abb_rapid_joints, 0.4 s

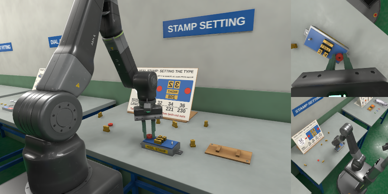R joints -3 40 112 0 29 145, 430 -46 48, 0 0 -100, -62 78 0, 23. Torso joints 518. Base. Camera -179 -454 392, 80 55 -24, 55 -83 -5
MoveAbsJ [-3.2,39.7,111.6,-0.5,28.7,145.1], vmax, fine, tool0;
g_MoveTo 23.2;
Set_torso [517.7];
Set_base [0.0,0.0,0.0];

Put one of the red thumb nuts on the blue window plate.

MoveAbsJ [-3.1,39.9,111.7,0.0,28.0,160.0], vmax, fine, tool0;
g_MoveTo 34.2;
